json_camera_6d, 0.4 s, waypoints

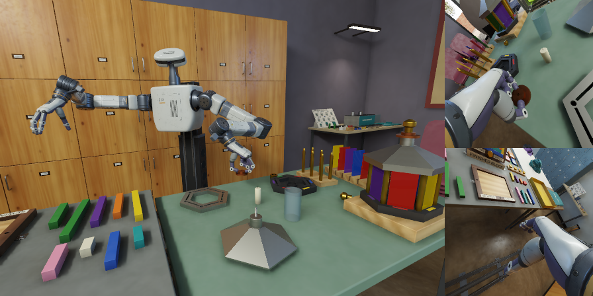R -731 -80 910, 4 98 21, -36 21 -91, 96, tips 15 -12 123, 21 106 124, 4 106 125, -13 107 122, -28 104 102. L 85 109 899, 4 98 20, -93 -3 36, 16, tips 17 -25 107, 17 -67 108, 6 -45 62, -10 -42 56, -22 -41 51. Base. Camera 368, -4 -98 -21
{"right": {"position": [-0.731, -0.080, 0.910], "rotation": [0.933, 0.042, -0.357, -0.358, 0.208, -0.910], "gripper": 0.096, "thumb": [0.015, -0.012, 0.123], "index": [0.021, 0.106, 0.124], "middle": [0.004, 0.106, 0.125], "ring": [-0.013, 0.107, 0.122], "little": [-0.028, 0.104, 0.102]}, "left": {"position": [0.085, 0.109, 0.899], "rotation": [-0.356, 0.198, -0.913, -0.934, -0.034, 0.356], "gripper": 0.016, "thumb": [0.017, -0.025, 0.107], "index": [0.017, -0.067, 0.108], "middle": [0.006, -0.045, 0.062], "ring": [-0.010, -0.042, 0.056], "little": [-0.022, -0.041, 0.051]}, "base": [0.000, 0.000, 0.000]}

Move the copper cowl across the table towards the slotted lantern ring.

{"right": {"position": [-0.731, -0.080, 0.909], "rotation": [0.933, 0.042, -0.357, -0.358, 0.208, -0.910], "gripper": 0.096, "thumb": [0.015, -0.012, 0.123], "index": [0.021, 0.106, 0.124], "middle": [0.004, 0.106, 0.125], "ring": [-0.013, 0.107, 0.122], "little": [-0.028, 0.104, 0.102]}, "left": {"position": [0.078, 0.144, 0.912], "rotation": [-0.357, 0.199, -0.913, -0.934, -0.044, 0.355], "gripper": 0.000, "thumb": [0.017, -0.030, 0.104], "index": [0.018, -0.060, 0.105], "middle": [0.006, -0.045, 0.062], "ring": [-0.010, -0.042, 0.056], "little": [-0.021, -0.041, 0.051]}, "base": [0.000, 0.000, 0.000]}
